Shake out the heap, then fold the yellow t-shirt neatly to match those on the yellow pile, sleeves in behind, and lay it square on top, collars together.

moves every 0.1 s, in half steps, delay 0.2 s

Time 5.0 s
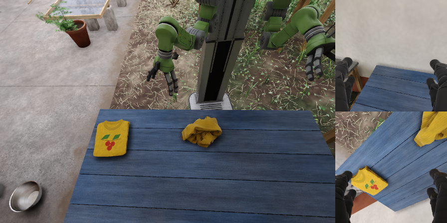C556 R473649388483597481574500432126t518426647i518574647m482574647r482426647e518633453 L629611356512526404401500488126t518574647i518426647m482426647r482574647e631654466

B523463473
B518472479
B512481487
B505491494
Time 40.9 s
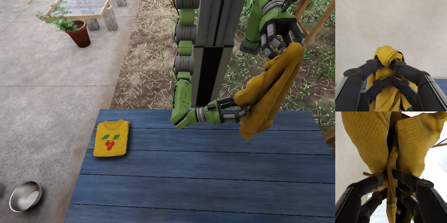C556 R562629339595469499501500600000t518492649i518508649m482508649r482492649e510646417 L576581351495526403400500505000t518502647i518487647m482495647r482505647e596635440

Rt500530482i500459472m500459472r500541472
Rt500532480i500457469m500457469r500543469
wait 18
R498492504500502504500e498512500 L508504503
R495486507501502506500e496512502 L516508502500502500500
R493480509499502510500e494502505 L524514501500506500500
R489474509500504514500 L534518502500508500500
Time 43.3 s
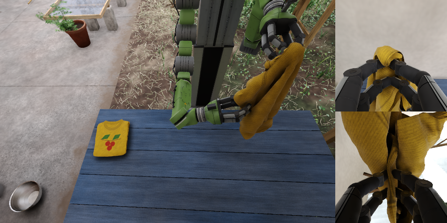C556 R562628339596471498502500600000t518492648i518508649m482508649r482492649e510648418 L577583351495526404400500505000t518502647i518487647m482495647r482505647e597636440

R487470509500504518500 L540526502500508500500
R485466512500504520500 L544530501500510500500
R483464512500506520500 L546532501500510500500
R483464512502506520500 L546530501500510500500
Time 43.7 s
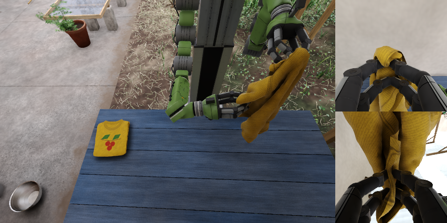C556 R559623341598482495505500600000t518492648i518508649m482508649r482492649e508647419 L584587351489526404401500511000t518502647i518487647m482495647r482505647e604642442

R485462512502504520500 L538530502500508500500
R487462511500502522500 L526534501500506500500
R489458511500502522500 L514534500500506500500
R491456511502502522500 L508534501500506500500
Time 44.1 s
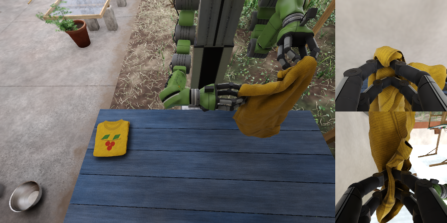C556 R556616343600497491509500600000t518492648i518508649m482508649r482492649e506643419 L593595351482526405402500518000t518502647i518487647m482495647r482505647e611648445

R493456511502502522500 L506534503500506500500
R493454511502502522500 L504534504500506500500
R493456511502502522500 L504536504500506500500
R495456511500502522500 L506534501500506500500
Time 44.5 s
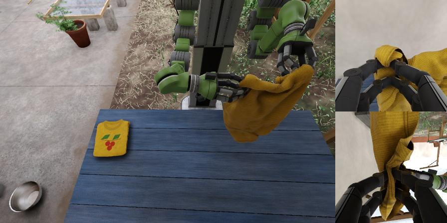C556 R554607344598514490510500599000t518492648i518508649m482508649r482492649e505636416 L595603351478526406403500523000t518502647i518487647m482495647r482505647e613653450

R495456511502502520500 L506536501500506500500
R495456511502502520500 L504536502
R495460511502502520500 L504532502500504500500
R495466511502502518500 L504526502500506500500
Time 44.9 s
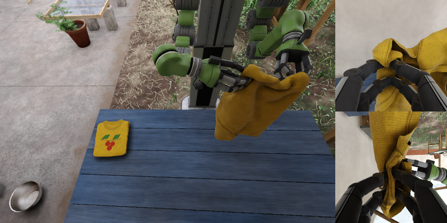C556 R552598346595530488512499599000t518492648i518508649m482508649r482492649e504626412 L596611351474526407404500527000t518502647i518487647m482495647r482505647e614658453

R497474506502502514500 L504518500
R498482504501500508500 L502514500502502500500
R499488506498500504500 L500508504
hold
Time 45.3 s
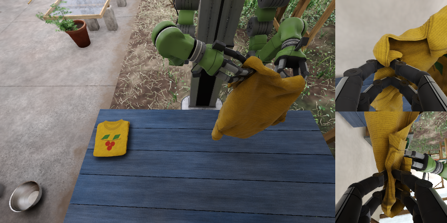C556 R551592347590541488514500599000t518492648i518508649m482508649r482492649e504619410 L596616350471526408405500530000t518502647i518487647m482495647r482505647e615667446

R501498506500500500500
hold
R500500502
hold
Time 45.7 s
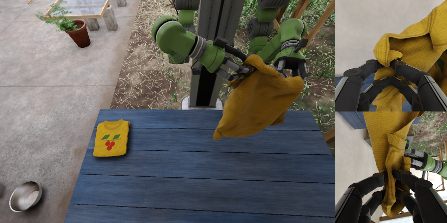C556 R551591348590542487514500599000t518492648i518508649m482508649r482492649e504618410 L596616351471526408405500530000t518502647i518487647m482495647r482505647e615667446

hold
R500500502 L500500502
L500498502
hold
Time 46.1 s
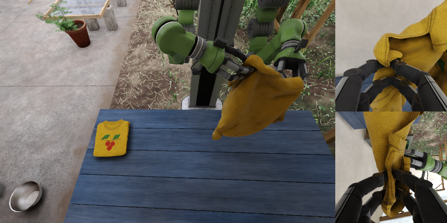C556 R551591347590542488514500599000t518492648i518508649m482508649r482492649e504618410 L596617350471526408405500530000t518502647i518487647m482495647r482505647e615667446

hold
hold
hold
Lt500482488i500531482m500527482r500473482
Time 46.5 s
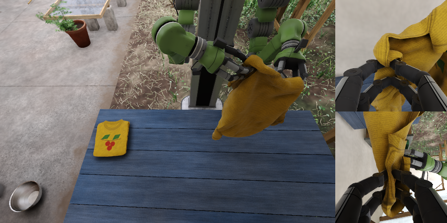C556 R551591347590542488514500599000t518492648i518508649m482508649r482492649e504618410 L596616350471526408405500530000t518502647i518487647m482495647r482505647e615667445

Lt500508498i500505495m500499496r500502496
Lt500529500i500480499m500472500r500528500
Lt500535500i500473500m500469501r500531501
Lt500530500i500471502m500471502r500529502
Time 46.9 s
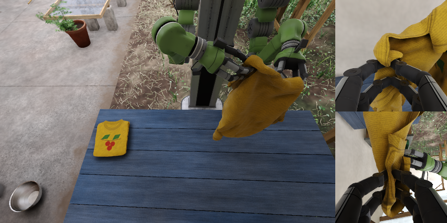C556 R551591347590542488514500599000t518492648i518508649m482508649r482492649e504618410 L596616350471526408405500530000t518506646i518489645m482494645r482506645e615667445

Lt500514499i500485500
Lt500503500i500495500
hold
hold
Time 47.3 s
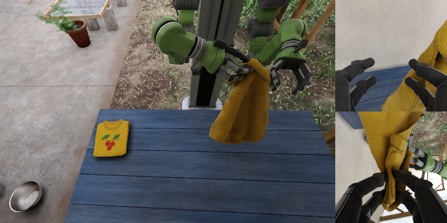C556 R551591347590542488514500599000t518492648i518508649m482508649r482492649e504618410 L596616350471526408405500530061t518539646i518462646m482464647r482536647e615667445

Li500501500
hold
hold
hold
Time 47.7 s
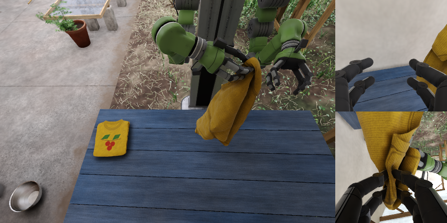C556 R551591347590542488514500599000t518492648i518508649m482508649r482492649e504618410 L596616350471526408405500530060t518538647i518462647m482463647r482538647e615667445

hold
hold
hold
hold
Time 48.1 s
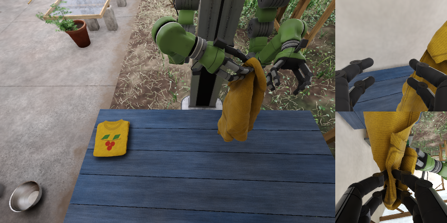C556 R551591347590542488514500599000t518492648i518508649m482508649r482492649e504618410 L596616350471526408405500530060t518538647i518462646m482463647r482538647e615667445

hold
hold
hold
hold
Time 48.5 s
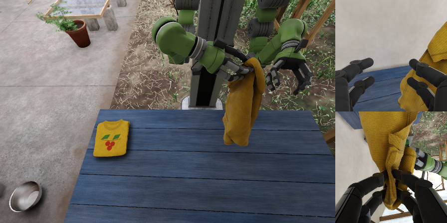C556 R551591347590542488514500599000t518492648i518508649m482508649r482492649e504618410 L596616350471526408405500530060t518538647i518462646m482463647r482538647e615667445

L500498504
hold
hold
hold
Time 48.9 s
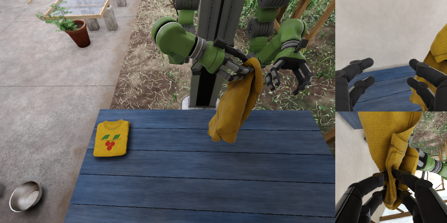C556 R551591347590542488514500599000t518492648i518508649m482508649r482492649e504618410 L596616350471526408405500530060t518538647i518462646m482463647r482538647e615667445

hold
hold
R500498504504502500500
R501498506510506499500
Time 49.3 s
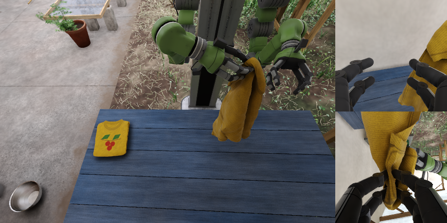C556 R551591347590542488514500599000t518492648i518508649m482508649r482492649e504618410 L596616350471526408405500530060t518538647i518462646m482463647r482538647e615667445

R501500506516508498500
R499498506522510498500
R499496508528512499500
R501498508530516499500
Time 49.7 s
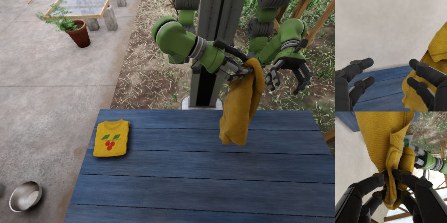C556 R551592348590542487518490598000t518492648i518508649m482508649r482492649e504618411 L596616350471526408405500530060t518538647i518462646m482463647r482538647e615667445

R503498508530516499500
R501498508532516496500
R501498508532516496500
R499498508532514498500
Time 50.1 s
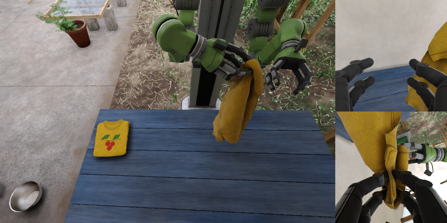C556 R551591349589544487529468590000t518492648i518508649m482508649r482492649e505617412 L596616350471526408405500530060t518538647i518462646m482463647r482538647e615667445

R501498508530514499500
R501498508530516497500
R501498508532516496500
R501498508532516498500
